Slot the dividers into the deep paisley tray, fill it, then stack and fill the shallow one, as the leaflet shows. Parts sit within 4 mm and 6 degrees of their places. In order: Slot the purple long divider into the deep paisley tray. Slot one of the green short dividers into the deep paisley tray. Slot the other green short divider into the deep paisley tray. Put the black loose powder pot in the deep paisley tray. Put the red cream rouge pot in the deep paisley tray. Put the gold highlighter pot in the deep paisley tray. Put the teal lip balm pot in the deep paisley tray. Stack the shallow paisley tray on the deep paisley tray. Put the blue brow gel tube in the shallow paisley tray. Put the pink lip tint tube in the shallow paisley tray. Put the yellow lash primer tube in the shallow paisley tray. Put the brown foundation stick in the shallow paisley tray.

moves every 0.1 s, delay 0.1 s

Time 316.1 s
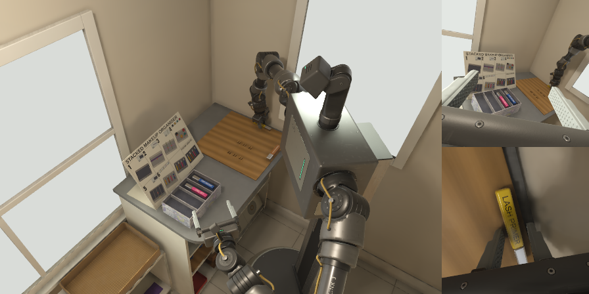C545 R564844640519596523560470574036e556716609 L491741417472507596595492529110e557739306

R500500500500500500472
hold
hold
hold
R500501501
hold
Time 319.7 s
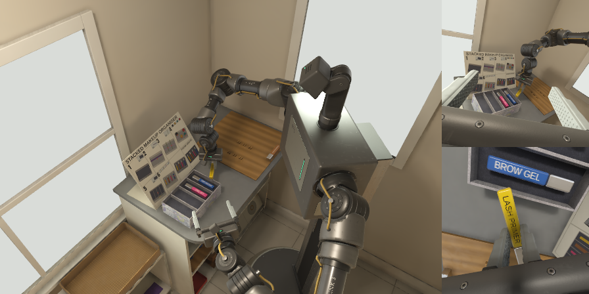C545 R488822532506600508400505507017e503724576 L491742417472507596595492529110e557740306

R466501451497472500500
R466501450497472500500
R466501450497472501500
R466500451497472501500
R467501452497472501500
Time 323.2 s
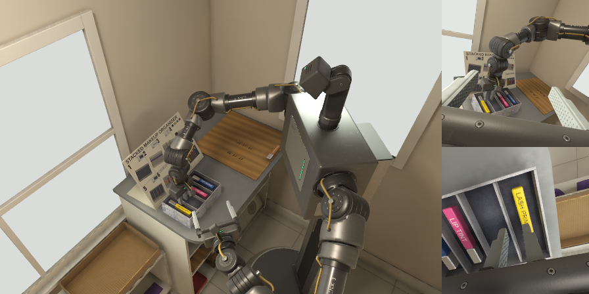C545 R458821485499600501437500422023e480719528 L491742417472507596595492529110e557740306

R547498539500518500500
R547500539500518499500
R548500538500518499500
R548501538500517499500
R547501539500517500500
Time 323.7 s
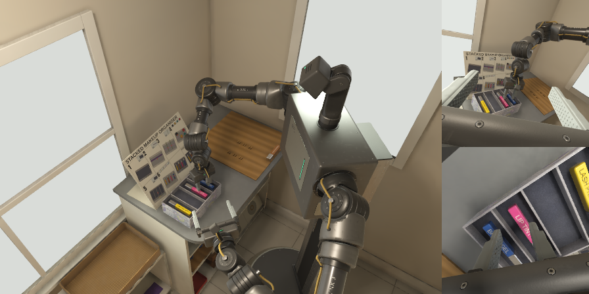C545 R481820503499600501417500445042e487720553 L491741417472507596595492529110e557740306

R547502539500517500500
R547503539500517499500e526502540
R548503539500518499500
R547503538500518499500
R548504539500518500500
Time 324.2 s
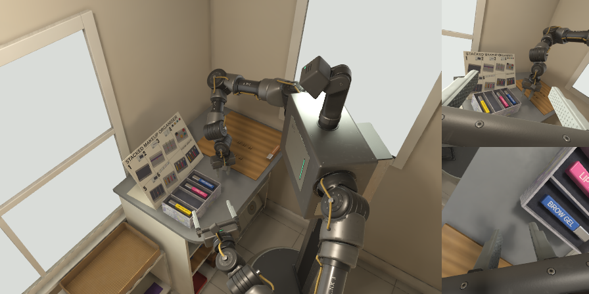C545 R505821523500600500404500472042e500722574 L491741417472507596595492529110e557740306

R547504539500517500500
R547505539500517500500
R547505539500517500500
R547506538500517500500
R547506538500518500500
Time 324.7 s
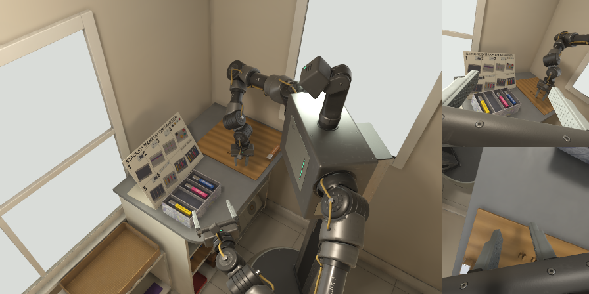C545 R528824542500600501400500502042e523723594 L491741417472507596595492529110e557740306

R546506538500518500500
R547507539499517500500
R547507538499517500500
R547507538500517500500
R546507538500518500500
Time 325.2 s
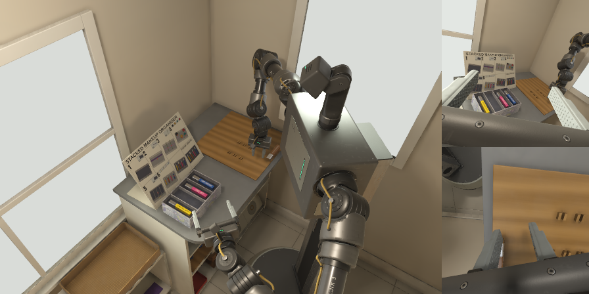C545 R552827561500600500405500532042e553714608 L491741417472507596595492529110e556740306

R546508539500517500500
R545508538500517500500
R536506530500513501500
R526504522500510501500
R513502511
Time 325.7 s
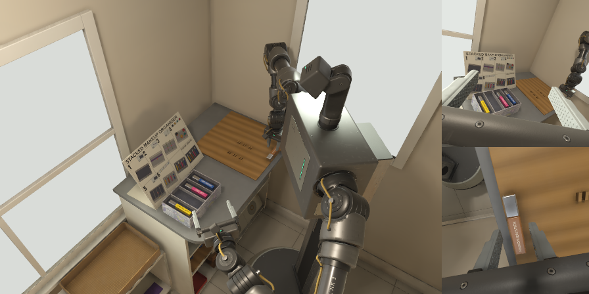C545 R573831578500600501417500556042e565706611 L491741417472507596595492529110e556740306

hold
hold
hold
hold
R498511499499500500500
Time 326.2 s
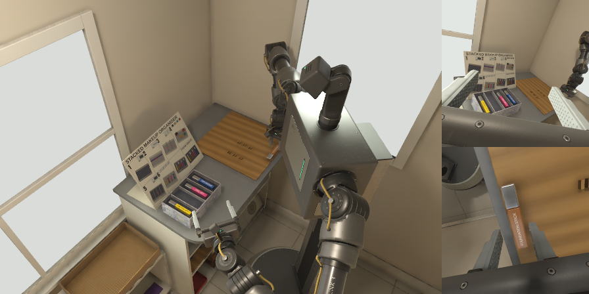C545 R575831580500600501419500558042e566706611 L491741417472507596595492529110e556740306

R497521499499499500500
R497526499e489525496
R499524500
R501519499
R499513499
